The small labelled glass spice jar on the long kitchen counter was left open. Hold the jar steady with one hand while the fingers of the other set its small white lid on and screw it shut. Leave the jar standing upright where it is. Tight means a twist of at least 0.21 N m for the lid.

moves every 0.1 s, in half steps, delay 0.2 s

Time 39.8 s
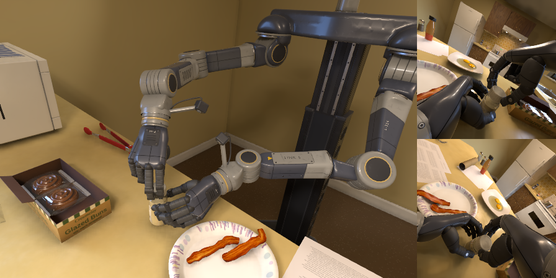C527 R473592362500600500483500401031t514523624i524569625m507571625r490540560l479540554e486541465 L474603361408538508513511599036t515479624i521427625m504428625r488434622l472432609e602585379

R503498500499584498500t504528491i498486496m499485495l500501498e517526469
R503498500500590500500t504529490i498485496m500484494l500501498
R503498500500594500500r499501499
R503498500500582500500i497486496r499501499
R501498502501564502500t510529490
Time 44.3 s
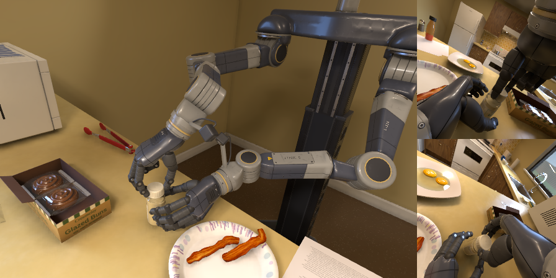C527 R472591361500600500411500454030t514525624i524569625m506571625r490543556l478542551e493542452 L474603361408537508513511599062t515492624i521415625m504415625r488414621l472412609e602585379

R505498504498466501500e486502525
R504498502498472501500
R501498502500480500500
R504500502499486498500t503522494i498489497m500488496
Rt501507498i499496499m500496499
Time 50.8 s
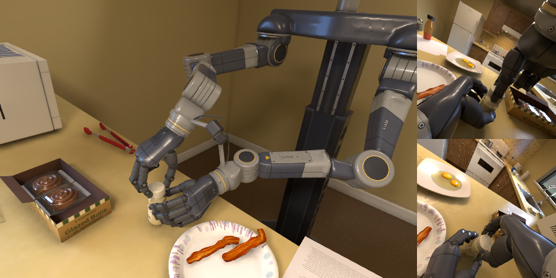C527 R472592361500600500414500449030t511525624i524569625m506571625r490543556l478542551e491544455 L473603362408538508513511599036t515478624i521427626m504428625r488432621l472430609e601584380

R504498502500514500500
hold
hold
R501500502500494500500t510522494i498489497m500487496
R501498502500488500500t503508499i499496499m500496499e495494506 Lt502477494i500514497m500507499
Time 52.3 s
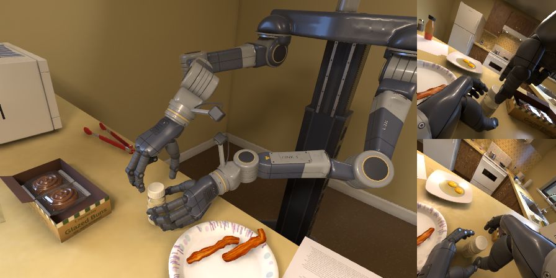C527 R472584363498599490421492439066t514507624i524588625m506587626r490541561l478540556e486543464 L473603362408538508513511599074t515498624i521409626m504409625r488410622l472408608e601585380

R506448544481494504500r500500502 L552474498
R507454551481494504500r500500502l500500502 L568464496e560516485
R508462558480492502500r500500502l500500502 L576456493e566512483
R507468559481492501500r500500502 L574452495e564510487
R505476553484494501500 L563454495e552506491
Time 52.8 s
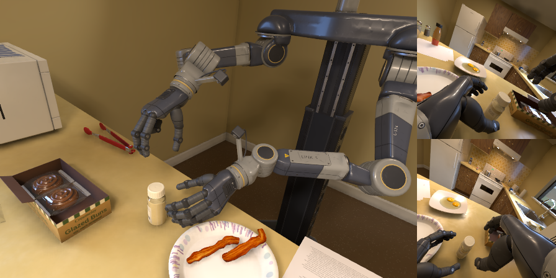C527 R473570375496595470426477437067t514506624i524588625m506587626r490541564l478540559e482544484 L487595360408538507512511599076t515499625i521407625m504408625r487407622l472406608e615589377

R504484544484496501500r500499501 L549460497e539502493
R505490531488496501500 L533472499e524498493
R504494519493498500500 L520482498
R503496508 L512490499
R502498503
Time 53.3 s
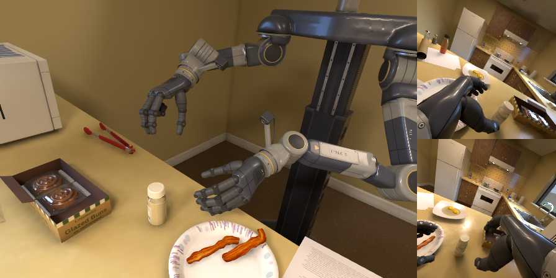C527 R474566385497591458429468437067t514506624i524588625m506587626r490540566l478540559e483549499 L499586360408538508512511599076t515499625i521407625m504408625r487407622l472406608e625590375

hold
hold
hold
hold
hold
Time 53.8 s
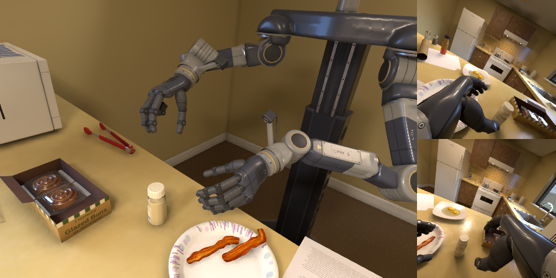C527 R474566386497591458429468438067t514506624i524588625m506587626r490540566l478540559e483550499 L499586360408538508513511599076t515499625i521407625m504408625r487407622l472406608e625590375

hold
hold
hold
hold
hold
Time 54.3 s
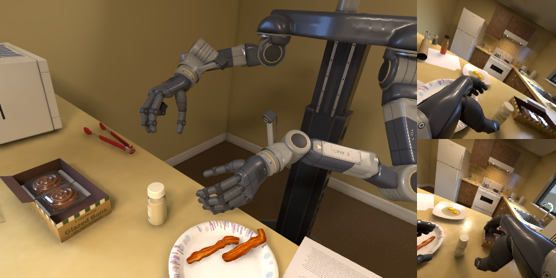C527 R474566386497591458429468438067t514506624i524588625m506587626r490540566l478540559e483550499 L499586360408538508513511599076t515499625i521407625m504408625r487407622l472406608e625590375

hold
hold
hold
hold
hold
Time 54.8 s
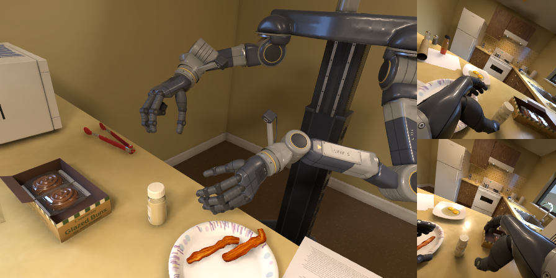C527 R474566386497591458429468438067t514506624i524588625m506587626r490540566l478540559e483550499 L499586360408538508513511599076t515499625i521407625m504408625r487407622l472406608e625590375

done
